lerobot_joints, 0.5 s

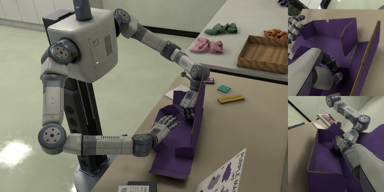R joints 42 48 -65 91 127 -48 -92, 486 -101 65, 10 47 -88, -7 88 47, 30, tips 56 104 74, 27 144 97, 4 153 102, -18 145 97, -39 121 88. L joints 43 33 -50 89 76 -80 -74, 518 124 49, 18 8 -98, 34 93 14, 0, tips 21 -42 122, 22 -56 124, 8 -50 124, -12 -47 120, -28 -53 109. Torso joints 720. Base. Camera 946 -924 964, -45 68 -57, 86 51 -7
{"right_j1.pos": 41.8, "right_j2.pos": 48.0, "right_j3.pos": -64.6, "right_j4.pos": 90.6, "right_j5.pos": 126.6, "right_j6.pos": -48.0, "right_j7.pos": -91.6, "right_grip.pos": 31, "right_thumb_x.pos": 56.3, "right_thumb_y.pos": 103.9, "right_thumb_z.pos": 74.1, "right_index_x.pos": 26.7, "right_index_y.pos": 143.6, "right_index_z.pos": 96.8, "right_middle_x.pos": 4.2, "right_middle_y.pos": 153.5, "right_middle_z.pos": 101.8, "right_ring_x.pos": -17.6, "right_ring_y.pos": 144.5, "right_ring_z.pos": 97.1, "right_little_x.pos": -39.1, "right_little_y.pos": 120.6, "right_little_z.pos": 88.3, "left_j1.pos": 42.5, "left_j2.pos": 32.6, "left_j3.pos": -50.5, "left_j4.pos": 89.2, "left_j5.pos": 76.1, "left_j6.pos": -79.9, "left_j7.pos": -73.5, "left_grip.pos": 0, "left_thumb_x.pos": 21.0, "left_thumb_y.pos": -42.5, "left_thumb_z.pos": 122.0, "left_index_x.pos": 22.3, "left_index_y.pos": -56.4, "left_index_z.pos": 124.2, "left_middle_x.pos": 8.2, "left_middle_y.pos": -50.0, "left_middle_z.pos": 124.2, "left_ring_x.pos": -12.3, "left_ring_y.pos": -47.4, "left_ring_z.pos": 119.7, "left_little_x.pos": -28.0, "left_little_y.pos": -53.5, "left_little_z.pos": 109.3, "t1.pos": 720.0, "forward.pos": 0.0, "left.pos": 0.0, "turn_left.pos": 0.0}

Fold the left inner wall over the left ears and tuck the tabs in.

{"right_j1.pos": 41.0, "right_j2.pos": 46.8, "right_j3.pos": -63.5, "right_j4.pos": 88.3, "right_j5.pos": 127.0, "right_j6.pos": -51.7, "right_j7.pos": -97.7, "right_grip.pos": 31, "right_thumb_x.pos": 55.9, "right_thumb_y.pos": 104.1, "right_thumb_z.pos": 74.0, "right_index_x.pos": 26.5, "right_index_y.pos": 143.2, "right_index_z.pos": 97.1, "right_middle_x.pos": 4.5, "right_middle_y.pos": 153.8, "right_middle_z.pos": 101.2, "right_ring_x.pos": -17.6, "right_ring_y.pos": 144.5, "right_ring_z.pos": 97.1, "right_little_x.pos": -39.5, "right_little_y.pos": 122.9, "right_little_z.pos": 84.9, "left_j1.pos": 42.6, "left_j2.pos": 32.5, "left_j3.pos": -50.7, "left_j4.pos": 88.7, "left_j5.pos": 76.0, "left_j6.pos": -80.1, "left_j7.pos": -73.9, "left_grip.pos": 0, "left_thumb_x.pos": 15.6, "left_thumb_y.pos": -73.7, "left_thumb_z.pos": 103.9, "left_index_x.pos": 20.0, "left_index_y.pos": -35.2, "left_index_z.pos": 112.9, "left_middle_x.pos": 5.1, "left_middle_y.pos": -39.0, "left_middle_z.pos": 118.2, "left_ring_x.pos": -12.3, "left_ring_y.pos": -47.4, "left_ring_z.pos": 119.7, "left_little_x.pos": -27.9, "left_little_y.pos": -53.4, "left_little_z.pos": 109.3, "t1.pos": 719.8, "forward.pos": 0.0, "left.pos": 0.0, "turn_left.pos": 0.0}
